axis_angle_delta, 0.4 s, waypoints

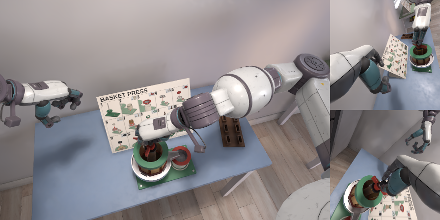R 568 96 315, 23 3 -97, 40 91 12, 8, tips 21 41 153, 29 74 155, 5 64 153. L 727 315 419, -1 -2 -100, -39 92 -1, 23, tips 24 -28 133, 25 -88 135, 8 -54 93. Base. Camera 248 231 1018, 48 -28 -83, -48 -88 3

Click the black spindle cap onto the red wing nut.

right position: 0.0 0.0 0.3; rotation: 0.70 0.71 0.05 1.0; gripper: 0.0; thumb: 0.6 2.7 -0.9; index: 0.0 -2.4 -1.0; middle: 0.1 -0.4 -0.2
left position: 0.1 0.0 0.0; rotation: 0.24 0.23 -0.94 0.8; gripper: 2.4; thumb: 0.0 0.1 0.0; index: 0.0 0.0 0.0; middle: 0.0 0.0 0.0
base: 0.0 0.0 0.0
